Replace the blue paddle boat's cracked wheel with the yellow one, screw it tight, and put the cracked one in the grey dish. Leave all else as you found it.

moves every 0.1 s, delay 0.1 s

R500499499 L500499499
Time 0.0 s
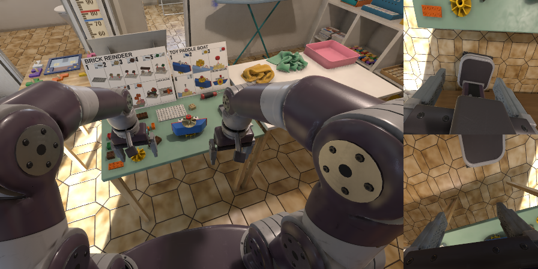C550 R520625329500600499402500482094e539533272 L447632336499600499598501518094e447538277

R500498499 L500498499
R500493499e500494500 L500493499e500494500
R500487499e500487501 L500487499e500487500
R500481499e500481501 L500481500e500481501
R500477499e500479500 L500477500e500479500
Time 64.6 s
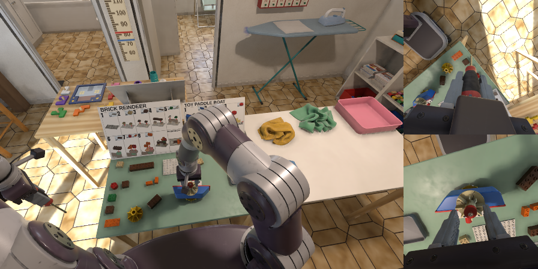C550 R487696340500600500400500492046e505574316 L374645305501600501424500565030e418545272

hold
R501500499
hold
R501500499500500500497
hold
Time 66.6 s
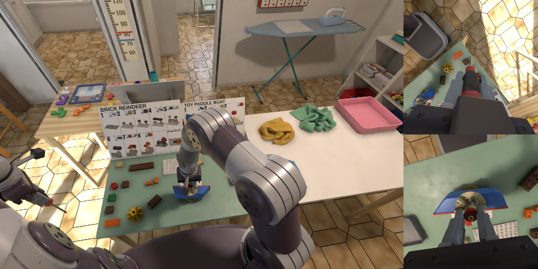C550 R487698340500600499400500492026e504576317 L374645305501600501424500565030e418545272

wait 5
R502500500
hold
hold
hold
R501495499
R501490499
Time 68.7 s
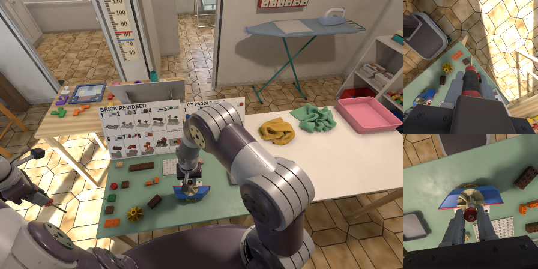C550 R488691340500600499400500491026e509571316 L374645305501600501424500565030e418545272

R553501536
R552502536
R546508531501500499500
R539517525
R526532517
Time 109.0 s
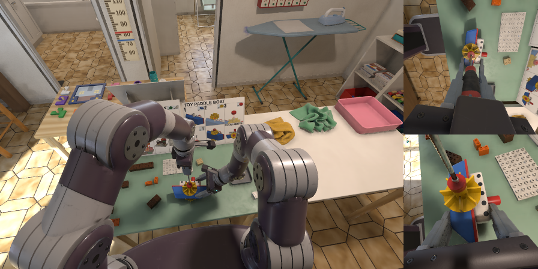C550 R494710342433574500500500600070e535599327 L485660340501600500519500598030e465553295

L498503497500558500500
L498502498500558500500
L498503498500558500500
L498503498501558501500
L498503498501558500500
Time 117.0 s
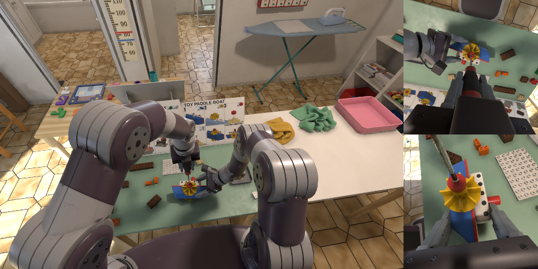C550 R494710342433574500500500600070e535599328 L484660341499600501402499483030e465554295

hold
L499497498500497500500
L499492498500490500500
L498491498500472500500
L498494498500454500500
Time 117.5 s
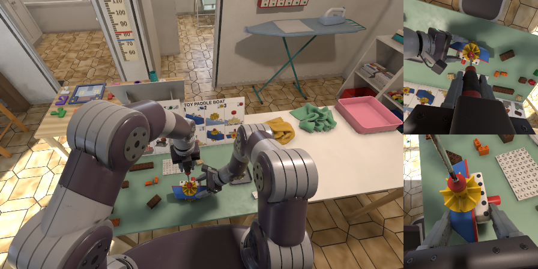C550 R494710341433574500500500600070e535599327 L484658340499600501404499472030e465552293

L498498498500445499500
L499499498499443499500
L499499497499443500500
L499499497499443500500
L500499497500443500500
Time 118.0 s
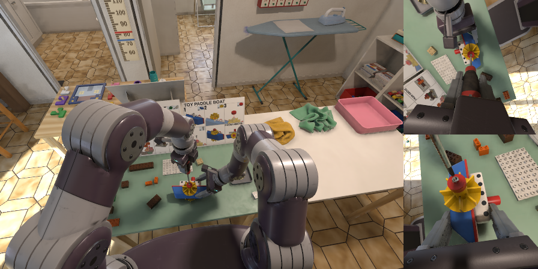C550 R494710341433575500500500600070e535599327 L484658340499600500462499407030e465552293

L500500497500443500500
L500500497499443500500
L500499498499443499500
L501499498500443499500
L501499498500443500500
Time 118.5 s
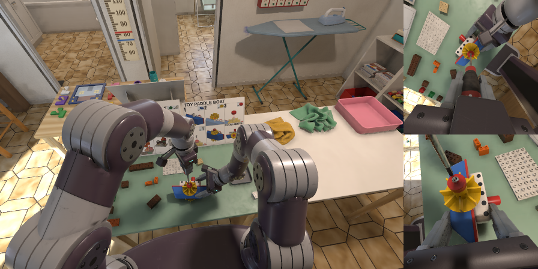C550 R494710341433574500500500600070e535599327 L484658339500600499562499421030e465552293

L501499498499443500500
L501499499500443499500
L501500499500443500500
L501499499500443500500
L501499499500443499500
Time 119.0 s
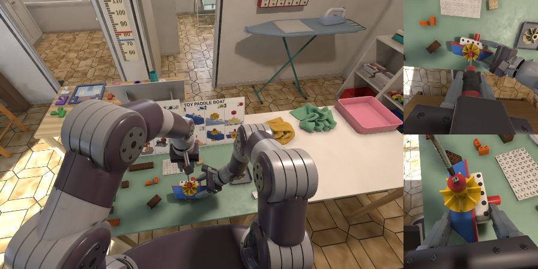C550 R494710341433575500500500600070e535599327 L485658339500600499597500524030e465552293

L501499499500443499500
L501499500500443500500
L501499501500442500500
L500500501500443499500
L499499500500443499500
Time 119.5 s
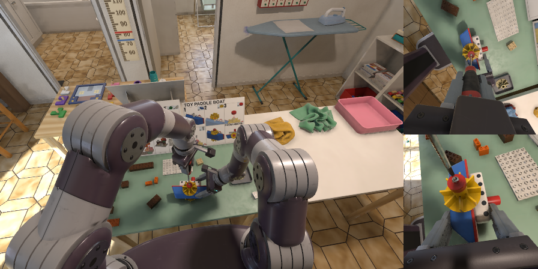C550 R494710341433574500500500600070e535599327 L485658339501600500537500593030e465552293

L499499500500443500500
L499499500500447500500
L500503500500467500500
L500505499500487500500
L499506499
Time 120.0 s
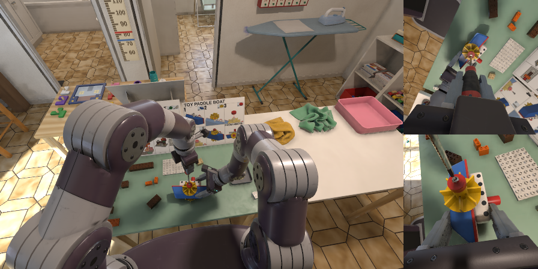C550 R494710341433574500500500600070e535599327 L485659340500600501449499586030e465552294

L499504499500504500500
L499504498500524500500
L500504497500545500500
L499504497500556500500
L499503497500558501500
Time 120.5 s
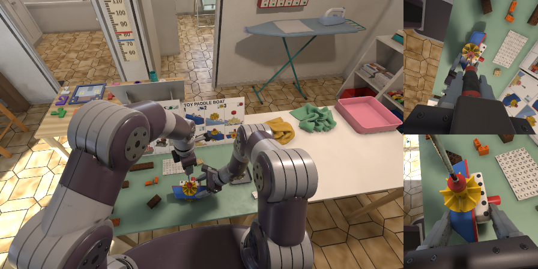C550 R494711342433574500500500600070e535599328 L485660340501600501477499597030e465553295

L499503497501558501500
L499503497501559501500
L498503497500559500500
L498503498500559500500
L498503498501559500500
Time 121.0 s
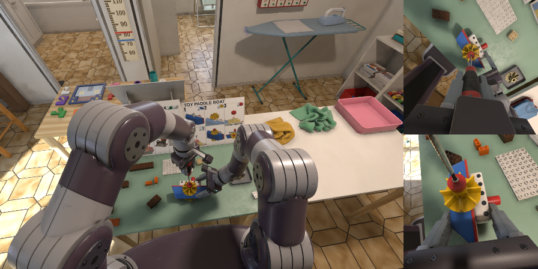C550 R494710342433574500500500600070e535599328 L485660339501600500574499567030e465553295

L498503498501559501500
L498503498501558501500
L498503499500558500500
L498503499500559500500
L498503499501559500500
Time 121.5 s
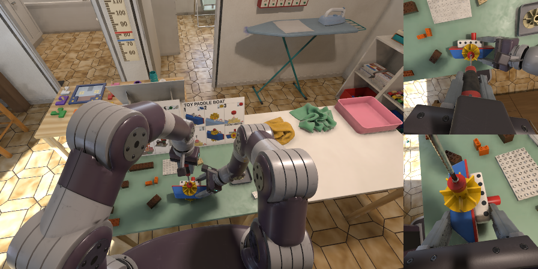C550 R494710342433574500500500600070e535599328 L484660339500600499595499469030e465553295

L498503499501558500500
L498503500501558501500
L499503500500559501500
L499503500500558501500
L499503500501559500500
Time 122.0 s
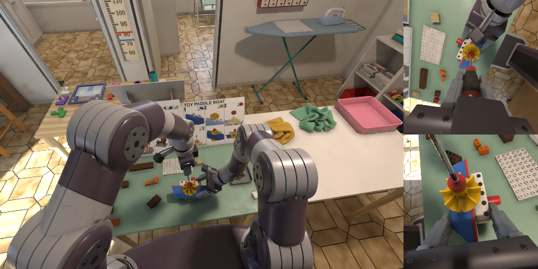C550 R494710342433574500500500600070e535599328 L484660340499600499518499402030e465553295

L500503500501559500500
L500503500501559501500
L501503500501558501500
L501503499501559500500
L500503499500555500500
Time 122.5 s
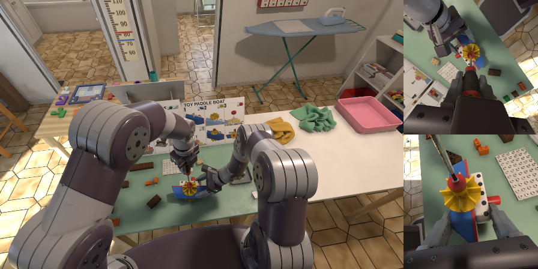C550 R494710342433574500500500600070e535599328 L484660341499600500423499436030e465554295

L500503499500535500500
L500503498500514500500
hold
L499503498
L499502498
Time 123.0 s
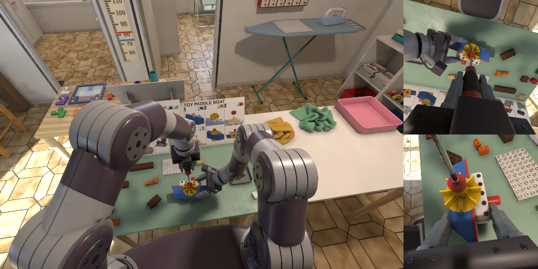C550 R494710342433574500500500600070e535599328 L484660341499600501401499483030e466554295

L499497498500497500500
L499491498500490500500
L498490498499472500500
L498494498499454499500
L499499498500445500500
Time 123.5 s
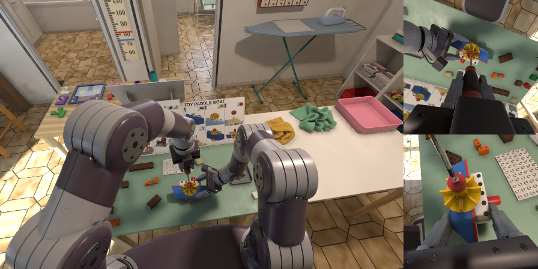C550 R494710341433575500500500600070e535599327 L484658340499600501407499464030e465552293

L499500498500444500500
L499499497499443500500
L499499497499443500500
L499499498500443500500
L500499498500443500500
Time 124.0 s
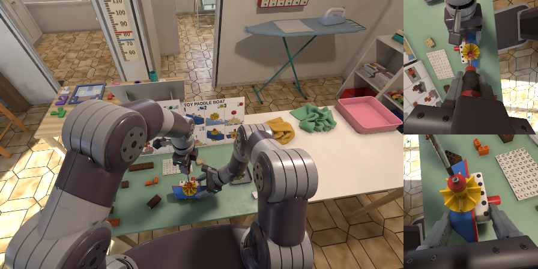C550 R494710341433574500500500600070e535599327 L484658340499600499482499402030e465552293

L500499497500443499500
L501500497500443499500
L501500498499443499500
L501499498499443500500
L501499498500443500500
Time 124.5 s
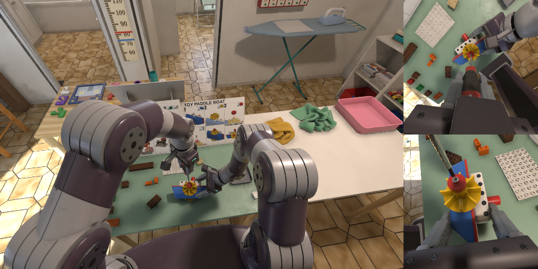C550 R494710341433575500500500600070e535599327 L484658339500600499577499436030e465552293

L501499498500443500500
L501499499500443499500
L501499500500443499500
L501499500500443499500
L501499500500443500500
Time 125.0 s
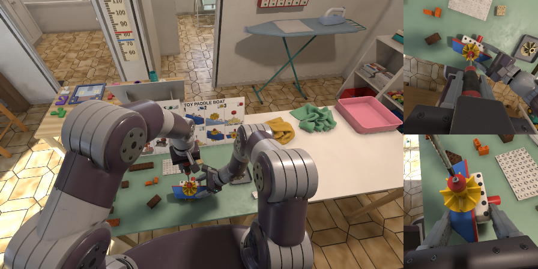C550 R494710341433574500500500600070e535599327 L485658339501600500594499534030e465552293

L501499500500443500500
L500499500500443499500
L500499500500443499500
L499500500500443500500
L499500500500443500500
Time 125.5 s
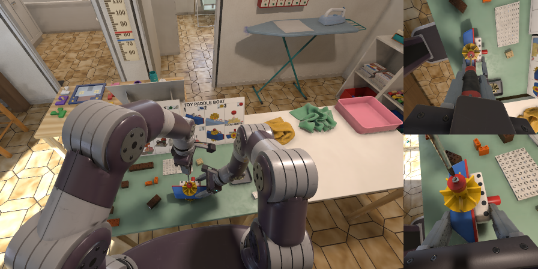C550 R494710341433574500500500600070e535599327 L485658340501600501517499599030e465552293

L499500500500447500500
L500502500500467500500
L500504500500487500500
L500505499
L499505498500504500500
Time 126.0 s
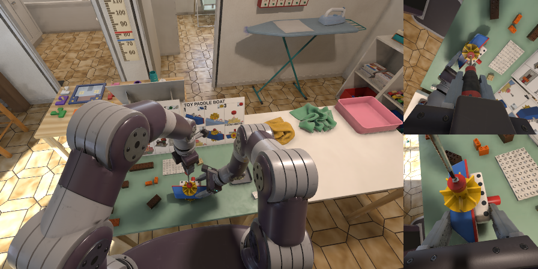C550 R494710341433574500500500600070e535599327 L485659340500600501447499585030e466553294

L499503497500524500500
L499504497500545500500
L499504497500556501500
L499503497500558501500
L498503497500559501500
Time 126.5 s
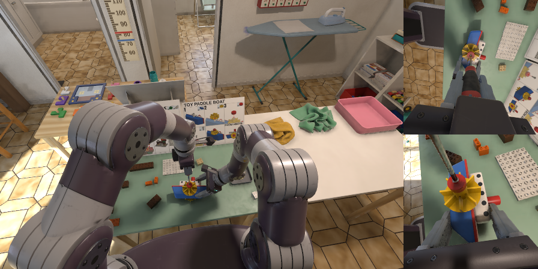C550 R494710342433574500500500600070e535599328 L485660340501600501498499600030e466553295

L498503497500558500500
L498503497501558501500
L498503497501559501500
L498503498501559501500
L497503499500559501500
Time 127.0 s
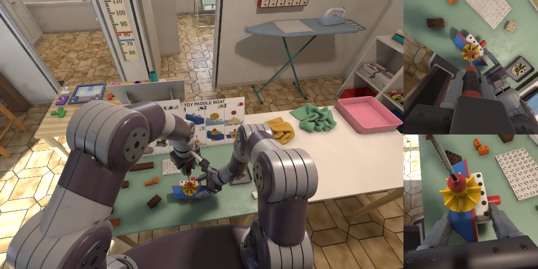C550 R494710342433574500500500600070e535599328 L485660339501600500586499551030e465553294

L498503499500559501500
L498503499501558501500
L498503499501559501500
L498503499501559500500
L498503500501558500500
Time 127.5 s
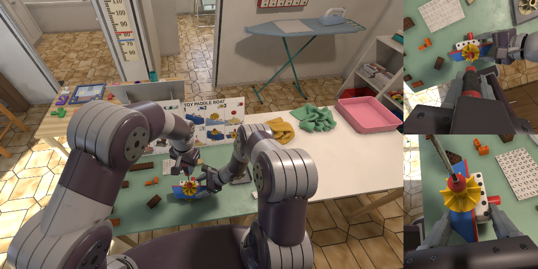C550 R494710342433574500500500600070e535599328 L484660339500600499586499449030e465553295

L498503500501559500500
L499503500501559501500
L499503500501559501500
L499503500501559500500
L499503500501558500500
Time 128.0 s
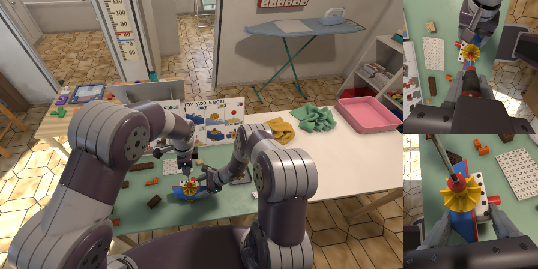C550 R494710342433574500500500600070e535599328 L484660340499600499487499401030e465554295

L500503500501558500500
L501503500501559501500e503500503
Re500500497 L501503499501559501500
L501503499501555500500
L500503498500536500500
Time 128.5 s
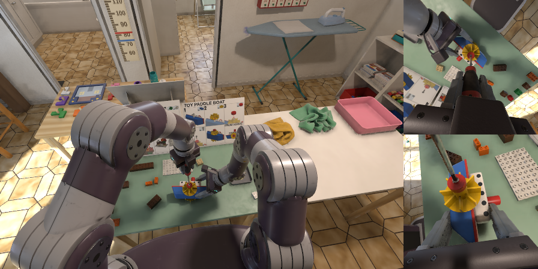C550 R494711342433574500500500600070e534600327 L484660341499600500407499462030e465554295

L499502498500514500500
hold
hold
L500496498500497500500
L500491498500491500500
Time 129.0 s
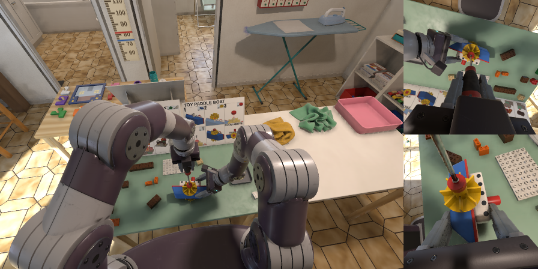C550 R494711342433574500500500600070e535599327 L484660341499600501402500483030e465554295

L499491498500473500500
L498495498500454500500
L498498498499445500500
L499499498499443500500
L499500497499443500500
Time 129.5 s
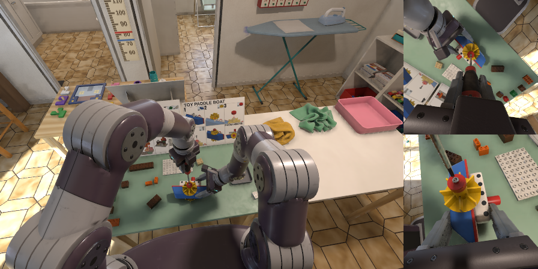C550 R494710341433575500500500600070e535599326 L484658340499600500428499430030e465552294

L499499497500443500500
L499499497500443500500
L500499497500443499500
L500500497499443499500
L501499498499443500500
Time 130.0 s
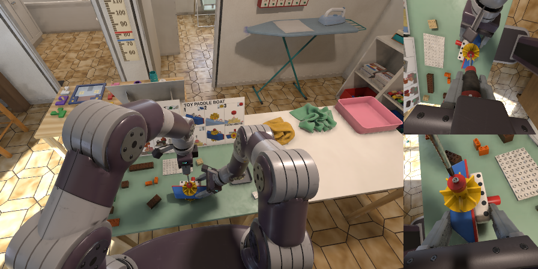C550 R494711341433575500500500600070e535599326 L484658339500600499524500403030e465552293

L501499498499443500500
L501499498500443500500
L501500498500443500500
L501499498500444499500
L501499499500443499500
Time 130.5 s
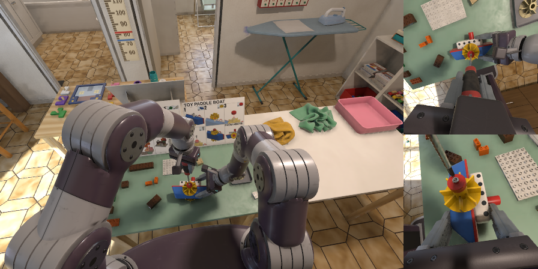C550 R494711341433574500500500600070e535599326 L484658339500600499596500473030e465552293

L501499500500443500500
L501499500500443500500
L501499500500443499500
L501499500500443499500
L500500500500443500500
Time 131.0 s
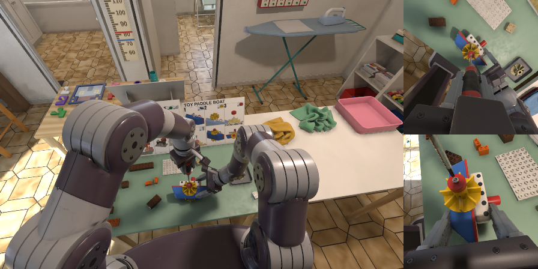C550 R494711341433574500500500600070e535599326 L485658339501600500564499577030e465552293

L500500500500443500500
L500499500500443500500
L499499500500443499500
L499499500500447499500
L499502500500466500500
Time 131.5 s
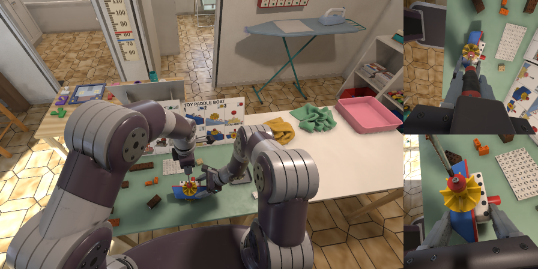C550 R494711341433574500500500600070e535599326 L485658340501600501466499594030e465552293

L499505500500487501500
L500506499
L500505499500504500500
L499503497500524500500
L499503497500545500500
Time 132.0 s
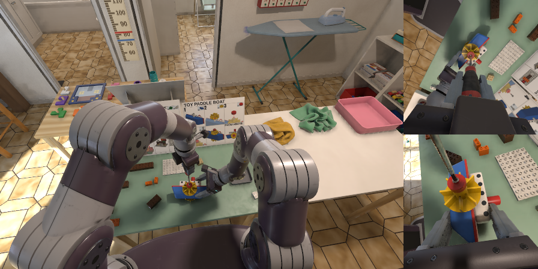C550 R494711342433574500500500600070e535599327 L485660340500600501449499586030e466553295

L499504497500556500500
L499503497500558501500
L499503497500558501500
L499503497500558500500
L498503497500559500500
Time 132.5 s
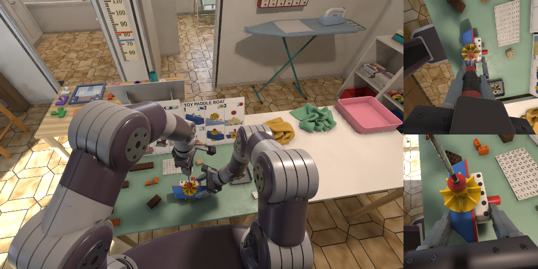C550 R494711342433574500500500600070e535599327 L485660340501600501539499592030e466553294

L498503497501559500500
L498503498501558501500
L498503498500558501500
L498503499500559501500
L498503499500559500500
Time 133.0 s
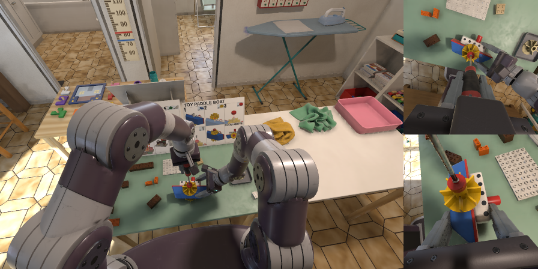C550 R494711342433574500500500600070e535599327 L485660339501600500600499500030e465553295

L498503499501558500500
L498503499501558500500
L498503499501559500500
L499503500501559501500
L499502500501559501500
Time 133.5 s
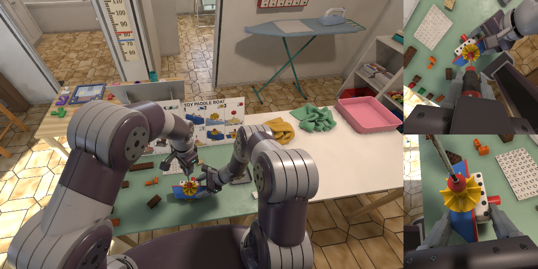C550 R494711342433574500500500600070e535599327 L484660339500600499548499412030e465554295

L499502500500558500500
L499503500500558500500
L500503500501558500500
L500502499501559500500
L501502499501559500500
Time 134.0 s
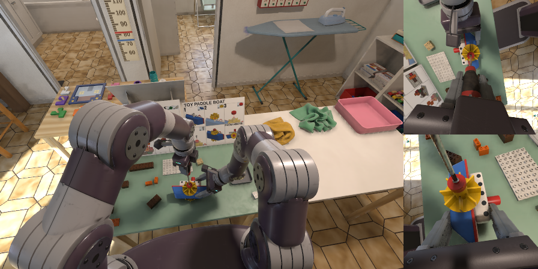C550 R494711342433574500500500600070e535599327 L484660340499600499457499410030e465554295

L501502499501559500500
L501503499500555500500
L500503499500535500500
L500502498500514500500
hold
